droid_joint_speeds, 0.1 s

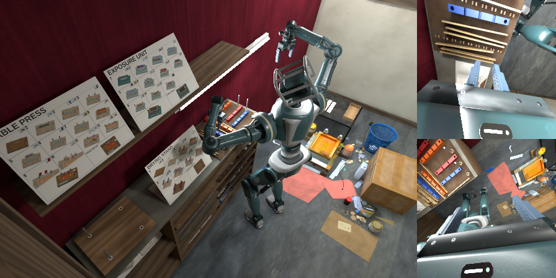R joints 163 35 -130 84 -38 108 -143, 372 -238 498, 0 0 -100, 0 -100 0, 110. L joints 95 84 -79 128 -79 103 -25, 319 341 219, 0 1 -100, -94 -34 0, 28. Torso joints 427. Base. Camera -671 1038 1430, 57 -36 -74, -55 -84 -1

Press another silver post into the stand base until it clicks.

[-0.01, 0.01, -0.01, -0.01, -0.01, 0.00, -0.02, 0.00, -0.04, -0.34, 0.01, -0.03, -0.01, -0.03, 0.31, 0.75, 0.000, 0.000, 0.000, 0.00]
